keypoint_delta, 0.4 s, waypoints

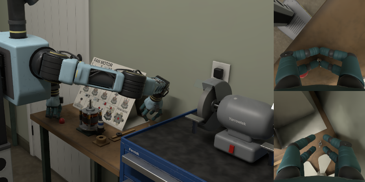R 83 647 1534, -16 87 46, 95 1 32, 18, tips 19 -17 131, 19 17 131, -19 17 131, -19 -17 131. L -397 708 1592, 0 100 0, 3 0 100, 0, tips 19 7 109, 19 -7 109, -19 -9 109, -19 9 109. Base. Camera 705, 1 32 95, 100 -3 0

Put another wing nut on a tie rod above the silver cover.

R499509502496499502505498505t500500500i500500500m500500500r500500500 L501498500499499500499499500t500500499i500501498m500504498r500498498 B500500500
